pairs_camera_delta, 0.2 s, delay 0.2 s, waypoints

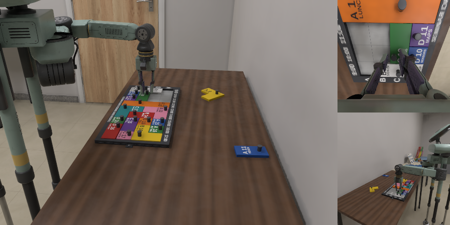R -97 -106 1282, 0 90 44, -100 -4 8, 28. Base. Camera 517, 1 -90 -44

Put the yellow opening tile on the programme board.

position x=+8 y=-24 z=-10 rotation rx=+0.0 ry=+0.4 rz=+0.2 | base forward=+0 left=+0 turn_left=+0.0
